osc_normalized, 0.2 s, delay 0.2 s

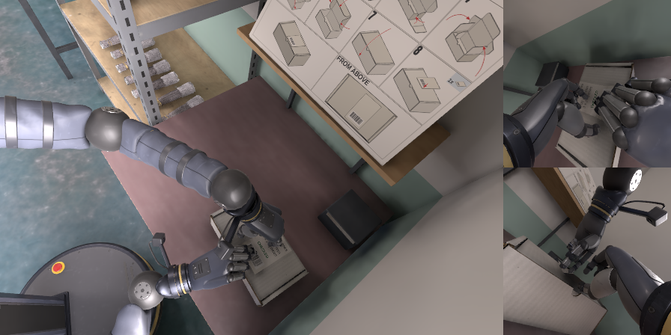R 576 -89 884, 84 -14 -52, 54 9 84, 9, tips 16 29 124, 16 62 125, 6 44 69, -10 41 61, -22 40 55. L 612 -57 875, -10 3 -99, -83 55 10, 40, tips 15 -8 124, 15 -82 125, 6 -44 74, -10 -40 66, -22 -39 59. Base. Camera 470 -164 1528, 26 40 -88, 93 -34 13

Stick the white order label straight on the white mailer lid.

[-0.076, -0.028, 0.027, 0.000, 0.000, 0.000, 0.72, -0.003, -0.011, 0.001, -0.007, 0.014, 0.002, 0.000, 0.001, 0.008, 0.000, 0.000, 0.007, 0.000, 0.000, 0.000, 0.000, 0.000, 0.000, 0.000, 0.000, 0.000, 0.05, 0.000, 0.000, 0.000, 0.000, -0.008, 0.000, 0.000, 0.000, 0.000, 0.000, 0.000, 0.000, 0.000, 0.000, 0.000, 0.000, 0.000, 0.000]
